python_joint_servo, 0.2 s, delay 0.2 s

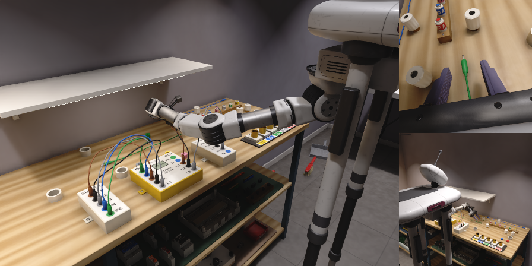R joints -49 73 80 57 56 83 87, 854 42 56, 0 -81 -58, -100 0 0, 48. Torso joints 677. Base. Camera -97 882 611, 64 -63 -43, -70 -71 0
arm.servo_j([-0.851, 1.267, 1.397, 1.003, 0.970, 1.456, 1.517])
arm.gripper.move(0.048)
torso.move(0.677)
base.move(0.000, 0.000, 0.000)

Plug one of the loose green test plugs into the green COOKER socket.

arm.servo_j([-0.843, 1.265, 1.396, 0.982, 0.969, 1.461, 1.530])
